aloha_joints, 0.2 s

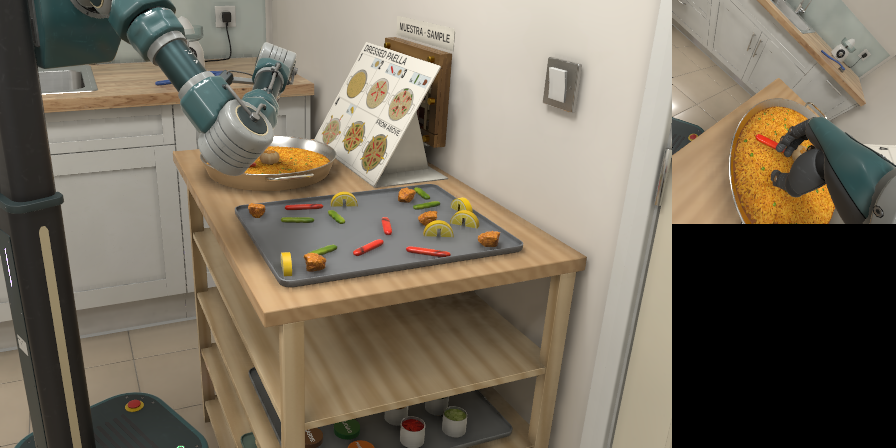R joints 7 48 -22 126 69 -74 -33, 365 -116 89, -1 0 -100, 26 97 -1, 27, tips 14 26 125, 24 67 126, 6 68 125, -10 40 66, -21 39 60. Torso joints 804. Base. Camera -541 -1327 519, 64 66 -38, 72 -69 1
[0.128, 0.841, -0.387, 2.197, 1.212, -1.295, -0.583, 0.28, 0.014, 0.026, 0.125, 0.024, 0.067, 0.126, 0.006, 0.068, 0.125, -0.010, 0.040, 0.066, -0.021, 0.039, 0.060, 0.804, 0.000, 0.000, 0.000]

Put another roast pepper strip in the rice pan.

[-0.068, 0.982, -0.203, 2.196, 1.308, -1.180, -0.635, 0.28, 0.015, 0.026, 0.125, 0.024, 0.068, 0.126, 0.006, 0.067, 0.125, -0.010, 0.040, 0.065, -0.021, 0.039, 0.060, 0.804, 0.000, 0.000, 0.000]
